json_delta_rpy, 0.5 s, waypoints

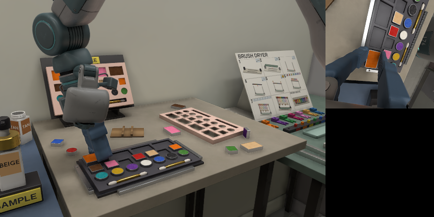R 502 -34 31, -25 -11 -96, -89 42 18, 29. Base. Camera 132 315 291, 51 -80 -31, -84 -55 2

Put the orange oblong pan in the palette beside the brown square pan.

{"arm": {"position": {"x": -0.1, "y": -0.5, "z": -3.1}, "grip": 0.28}, "base": {"forward": 0.0, "left": -0.1, "turn_left": 0.0}}
